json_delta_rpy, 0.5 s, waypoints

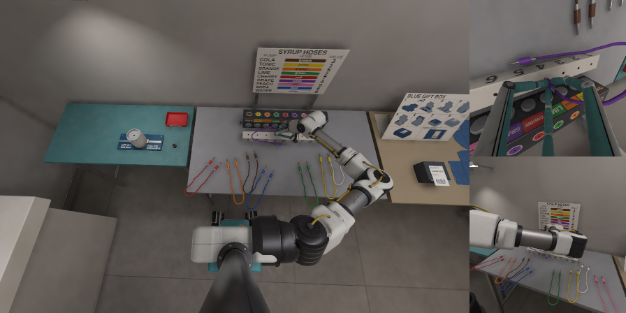R 612 -265 75, 23 42 -88, 56 68 47, 8, tips 0 -5 197, 11 7 198, -10 8 198. Base. Head 0 68. Camera 31 -9 1145, 37 0 -93, 0 -100 0

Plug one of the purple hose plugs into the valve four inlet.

{"arm": {"position": {"x": 0.6, "y": 1.6, "z": 0.8}, "rotation": {"roll": -2.7, "pitch": 1.3, "yaw": 0.0}, "thumb": {"thumb_x": 0.0, "thumb_y": -1.0, "thumb_z": 0.0}, "index": {"index_x": 0.6, "index_y": 0.1, "index_z": 0.6}, "middle": {"middle_x": -0.6, "middle_y": 0.1, "middle_z": 0.5}}}
